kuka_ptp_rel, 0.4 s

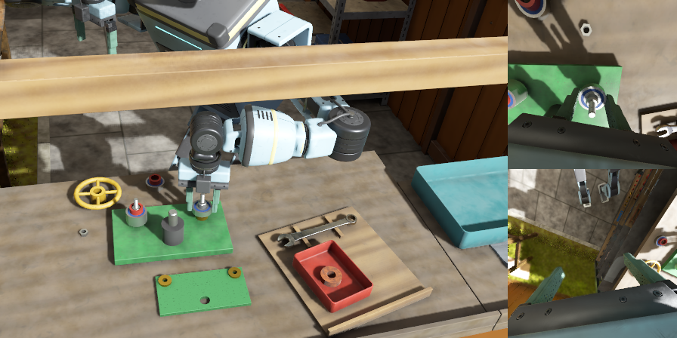R joints 125 28 -59 120 -65 116 -80, 347 -112 1124, 0 0 -100, 0 100 0, 110. L joints 111 70 -82 117 -91 92 -94, 441 352 925, 1 0 -100, -64 77 0, 46. Torso joints 400. Base. Camera 1189 995 1848, -64 -44 -63, -62 78 10

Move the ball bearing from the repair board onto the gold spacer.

L: PTP_REL {A1 -1.09, A2 -0.01, A3 -0.44, A4 -0.06, A5 -0.99, A6 -1.14, A7 -0.06}
L: GRIP(36.3)
